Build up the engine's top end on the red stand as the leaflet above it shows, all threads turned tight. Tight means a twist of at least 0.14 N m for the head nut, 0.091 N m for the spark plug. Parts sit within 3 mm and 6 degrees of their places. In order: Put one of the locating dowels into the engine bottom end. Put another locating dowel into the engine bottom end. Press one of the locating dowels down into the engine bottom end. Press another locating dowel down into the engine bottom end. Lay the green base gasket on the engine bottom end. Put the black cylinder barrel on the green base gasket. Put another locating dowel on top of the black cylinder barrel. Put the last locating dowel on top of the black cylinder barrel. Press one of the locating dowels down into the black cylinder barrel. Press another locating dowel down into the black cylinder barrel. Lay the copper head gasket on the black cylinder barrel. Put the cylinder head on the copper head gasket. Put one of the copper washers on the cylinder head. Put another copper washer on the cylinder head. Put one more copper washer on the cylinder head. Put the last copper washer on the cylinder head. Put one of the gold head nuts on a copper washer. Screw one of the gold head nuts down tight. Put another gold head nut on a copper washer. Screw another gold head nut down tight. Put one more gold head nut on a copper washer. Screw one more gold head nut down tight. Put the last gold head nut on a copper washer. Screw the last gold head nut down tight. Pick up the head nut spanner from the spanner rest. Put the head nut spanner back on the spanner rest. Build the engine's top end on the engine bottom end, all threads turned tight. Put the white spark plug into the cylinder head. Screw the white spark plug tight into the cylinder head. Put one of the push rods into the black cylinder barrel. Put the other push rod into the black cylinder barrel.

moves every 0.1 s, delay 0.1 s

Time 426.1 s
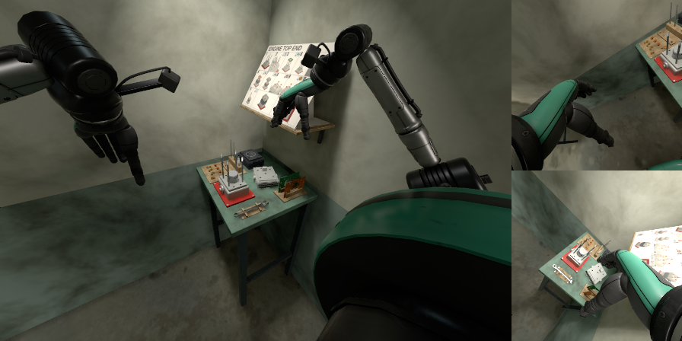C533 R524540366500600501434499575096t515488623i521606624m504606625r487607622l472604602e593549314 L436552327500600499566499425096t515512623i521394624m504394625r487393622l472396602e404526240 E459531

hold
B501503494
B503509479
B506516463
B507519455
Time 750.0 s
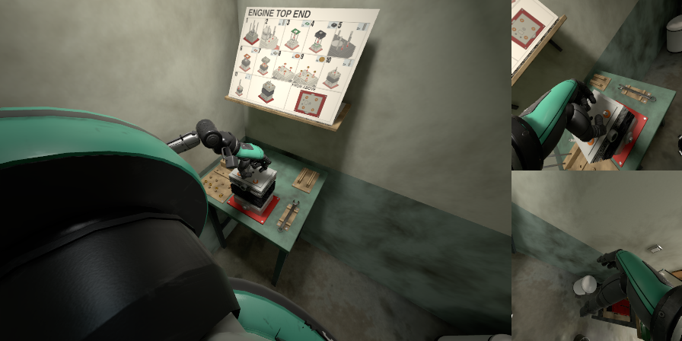C545 R644537223501600500568499573096t515488623i521606624m504606625r487607622l472604602e601550154 L498606349507600501410506456014t517473607i517432608m506457574r490460566l478461560e400567297 E543545

Lt543467495i502452506m497472545r498491535l500500514
Lt543451481i508436490m497419544r493449553l492477540
Lt521445470i508451481m499399512r493404528l481435536
Lt495453469i507476484m501427485r495414498l479424511
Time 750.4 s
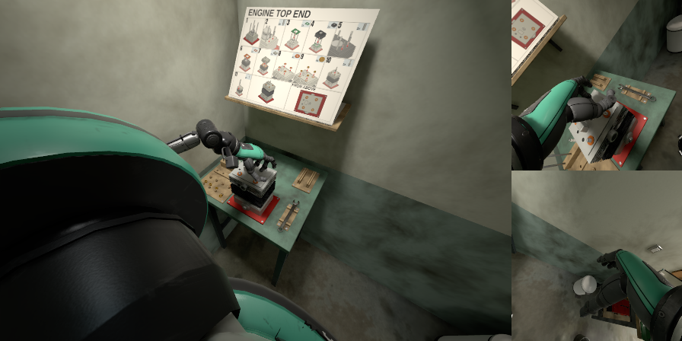C545 R644537223501600500568499573096t515488623i521606624m504606625r487607622l472604602e601550154 L498606349506600501411506456031t567433598i521372610m503402627r486430617l476451593e400567297 E543545

Lt487472482i504491492r499453482l488445487
Lt493490493i501500501m500494495l498480488
Lt497507506i494523519m499520511r501506504
Lt494522513i491555530m499567515r502543517l503521511
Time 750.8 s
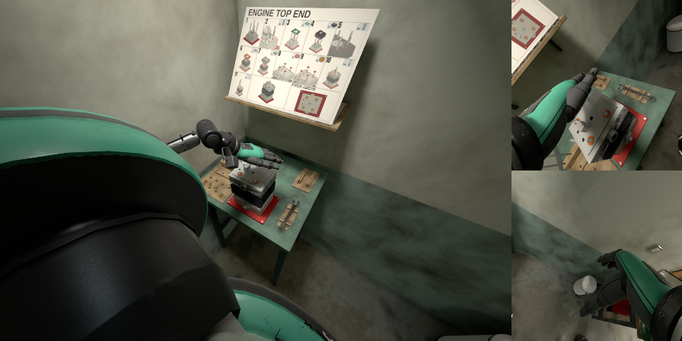C545 R644537223501600500568499573096t515488623i521606624m504606625r487607622l472604602e601550154 L498606349507600501410506456026t559397574i526359600m504354609r483361604l459382591e400567297 E543545

Lt484535513i492580521m501595482r505586497l511560508
Lt472542502i497565507m503574456r506582460l517574477
Lt471536494i501538497m502532458r505547451l513551461
Lt482522494i501512498m501506481r502512470l509516465
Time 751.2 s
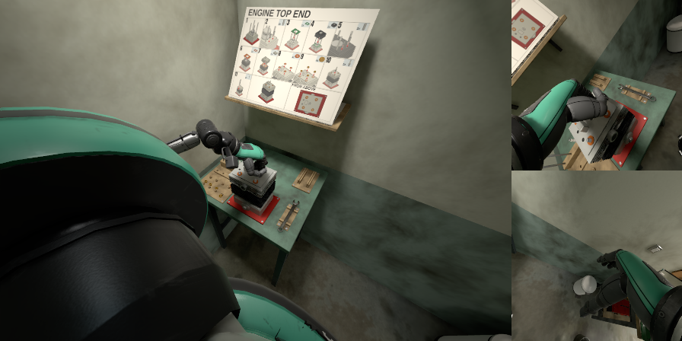C545 R644537223501600500568499573096t515488623i521606624m504606625r487607622l472604602e601550154 L498606349506600501411506456000t536438586i516442627m505454588r489456587l472456585e400567296 E543545

Lt492510498i500503499m500502493l503501485
Lt498503499i500502500m500500495r500500494l501500494
L496498502501499500500t497503498i500504499
L490495506501497499500l500500499
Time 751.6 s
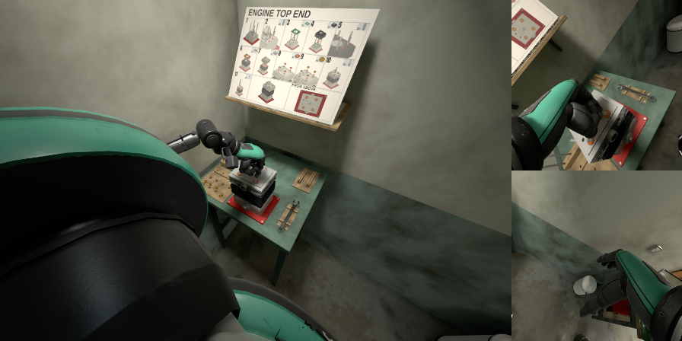C545 R644537223501600500568499573096t515488623i521606624m504606625r487607622l472604602e601550154 L498606349507600501411506456000t523454582i517449625m506457575r490460568l478461561e400567296 E543545

L482492512502495497500
L473490519502492496500
L466492523503490497500
L465497524503489497500
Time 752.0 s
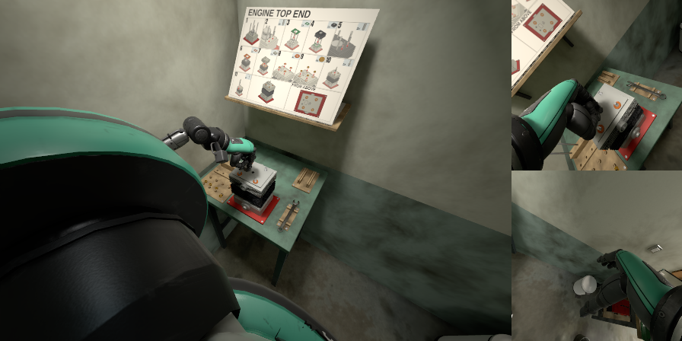C545 R644537223501600500568499573096t515488623i521606624m504606625r487607622l472604602e601550154 L489603355510599504415511448000t521456580i517452625m506456574r490460566l478461560e399569290 E543545

L467507525503489498500e497505481
L470517526503489498500
L476525526502489499500
L482532524502490500500
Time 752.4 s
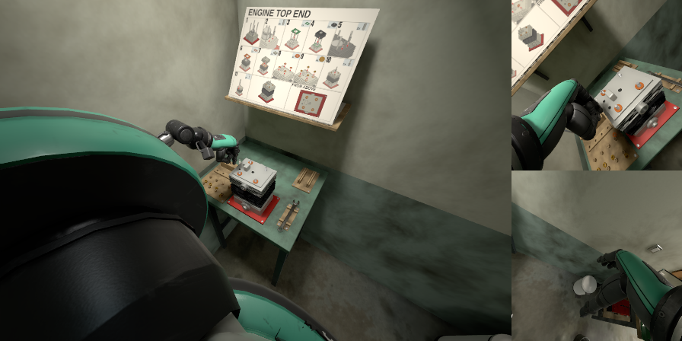C545 R644537223501600500568499573096t515488623i521606624m504606625r487607622l472604602e601550154 L476607365513599510425516436000t521456580i517452625m506456574r490460566l478461560e399572282 E543545

L487538522502491500500
L490542520501492500500
L492545518501492500500
L493547515502492500500
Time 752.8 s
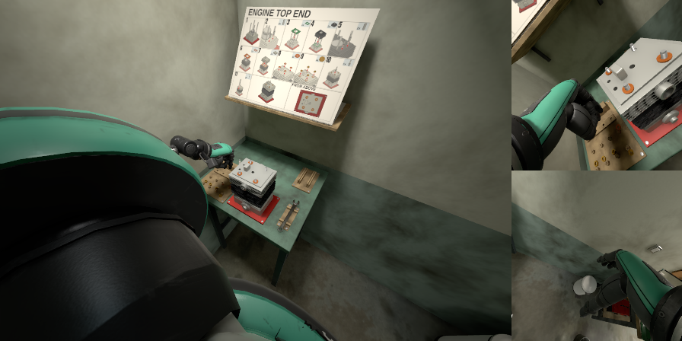C545 R644537223501600500568499573096t515488623i521606624m504606625r487607622l472604602e601550154 L471623374511599513433517428000t521456580i517452625m506456574r490460566l478461560e401576282 E543545

L495547512502492499500
L496547510502492498500
L496544508502493498500
L497540505502494499500
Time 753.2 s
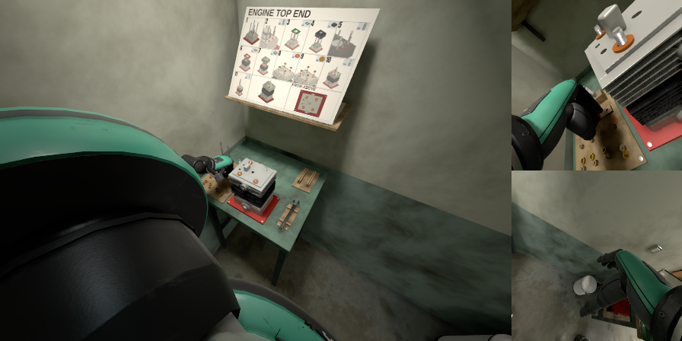C545 R644537223501600500568499573096t515488623i521606624m504606625r487607622l472604602e601550154 L469642379512598516442520421000t521456580i517452625m506456574r490460566l478461560e407583282 E543545

L498530503502496499500
L500518501
L500508501
L500503500
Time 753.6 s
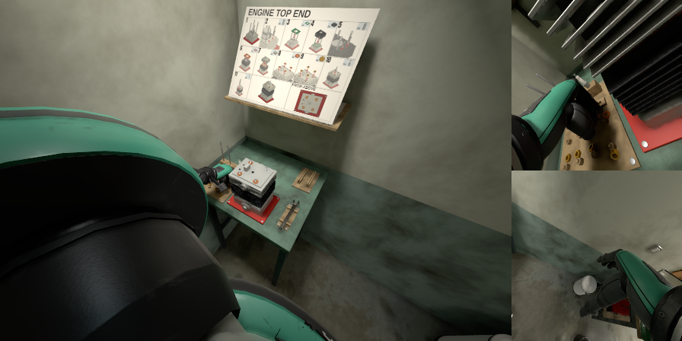C545 R644537223501600500568499573096t515488623i521606624m504606625r487607622l472604602e601550154 L468653380512598519446522419000t521456580i517452625m506456574r490460566l478461560e411588281 E543545

hold
hold
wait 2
L500502500
L500504500499500501500
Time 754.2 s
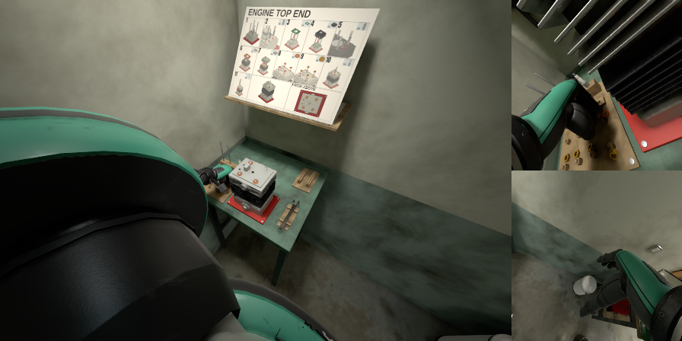C545 R644537223501600500568499573096t515488623i521606624m504606625r487607622l472604602e601550154 L468654381512598519446522419000t521456580i517452625m506456574r490460566l478461560e412588281 E543545

L500506500
L499507500
L499507500
L500505500
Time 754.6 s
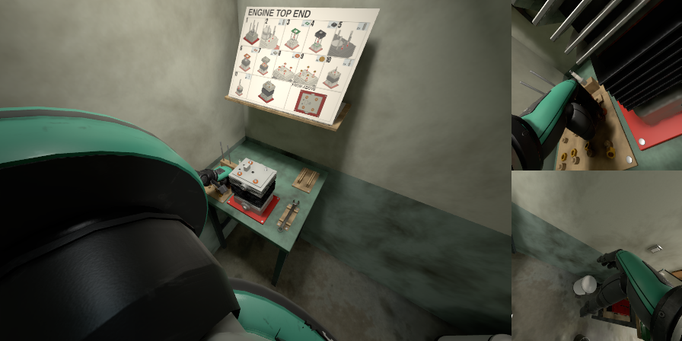C545 R644537223501600500568499573096t515488623i521606624m504606625r487607622l472604602e601550154 L468656380511598518446521419000t521456580i517452625m506456574r490460566l478461560e412588282 E543545

L499503501
L497502503
L494502504
L493502504
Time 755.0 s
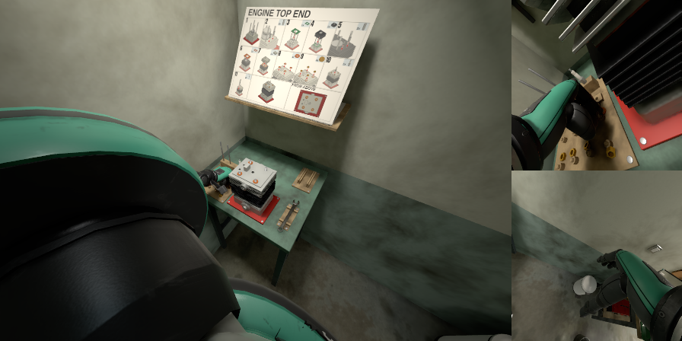C545 R644537223501600500568499573096t515488623i521606624m504606625r487607622l472604602e601550154 L467657381511598518446521419000t521456580i517452624m506456574r490460566l478461560e412588283 E543545

L493502504
L493502504
L492502503
L492502500
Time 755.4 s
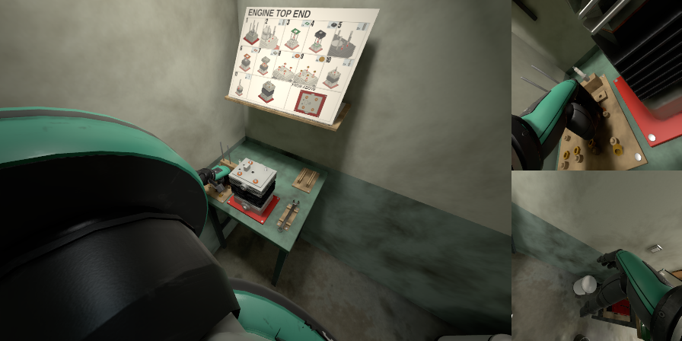C545 R644537223501600500568499573096t515488623i521606624m504606625r487607622l472604602e601550154 L465657383511598518446521419000t521456580i517452624m506456574r490460566l478461560e411586285 E543545

L493502497
L493502495
L494502494
L494502493
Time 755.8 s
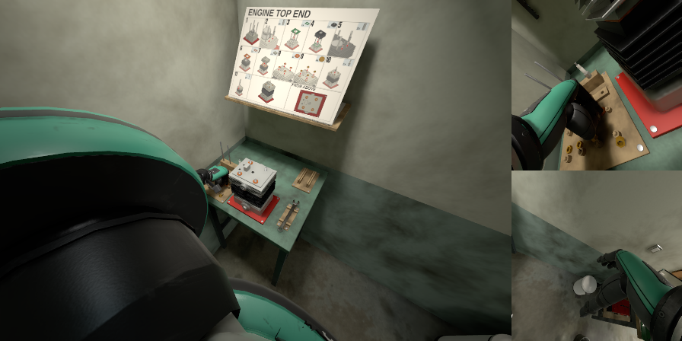C545 R644537223501600500568499573096t515488623i521606624m504606625r487607622l472604602e601550154 L462657382511598518446521419000t521456580i517452625m506456574r490460566l478461560e409585285 E543545

L494502493
L495502493
L495502492
L495502492
